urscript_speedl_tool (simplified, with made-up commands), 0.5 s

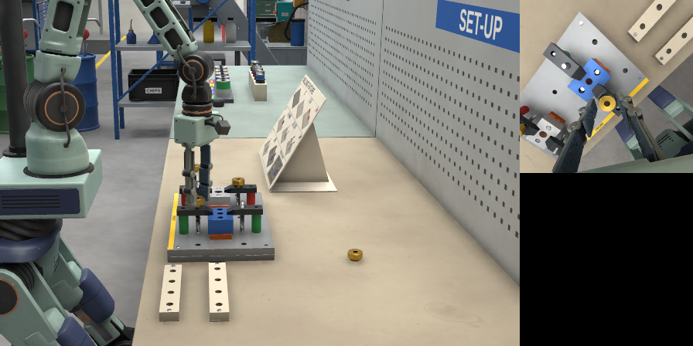R -132 506 1500, -1 100 0, -48 0 -88, 41. Base. Camera 630, 0 29 96, 100 -1 0

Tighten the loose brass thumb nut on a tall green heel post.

speedl(in_tool([0.000, 0.000, 0.000, 0.01, 0.00, -2.08]), a=5)
rq_move(179)
set_base([0.000, 0.000, 0.000])
